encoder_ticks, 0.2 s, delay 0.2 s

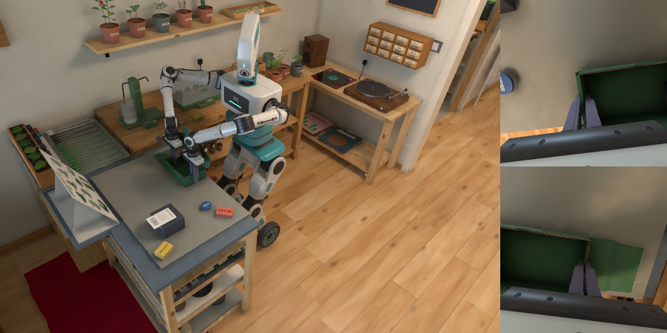R joints 106 25 -127 95 -76 60 63, 473 -139 27, 1 0 -100, -3 -100 0, 3. L joints 107 12 -126 87 -70 61 63, 481 70 38, 1 3 -100, -2 -100 -3, 9. Torso joints 338. Base. Camera 1265 1284 1307, -54 -55 -63, -74 67 5
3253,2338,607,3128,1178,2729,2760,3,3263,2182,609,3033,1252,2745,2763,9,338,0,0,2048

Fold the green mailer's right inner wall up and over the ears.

3246,2335,603,3125,1175,2723,2760,4,3264,2161,606,3020,1255,2766,2770,5,337,0,0,2048
